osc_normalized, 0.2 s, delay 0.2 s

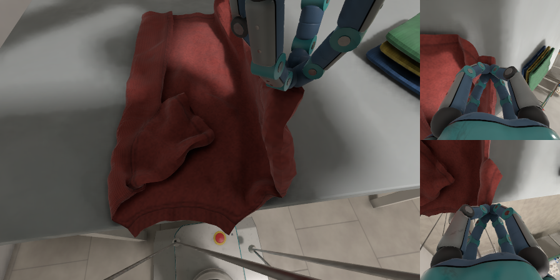R 256 -88 135, -6 -28 -96, -69 -68 24, 0, tips 0 -8 123, 6 0 124, 0 5 124, -6 0 122. L 538 -95 80, 5 -61 -79, 68 -56 48, 1, tips 0 7 124, 8 0 123, 0 -7 123, -8 0 124. Base. Head -8 60. Camera 144 -9 236, 49 -7 -87, -14 -99 0

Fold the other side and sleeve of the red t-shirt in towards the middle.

[-0.015, -0.019, -0.001, 0.001, 0.000, -0.027, 1.00, 0.000, 0.000, 0.000, 0.000, 0.000, 0.000, 0.000, 0.000, 0.000, 0.000, 0.000, 0.000, -0.013, -0.050, 0.001, -0.002, -0.011, -0.024, 1.00, 0.000, 0.000, 0.000, 0.000, 0.000, 0.000, 0.000, 0.000, 0.000, 0.000, 0.000, 0.000, -0.004, -0.006, 0.025, 0.000, 0.000]
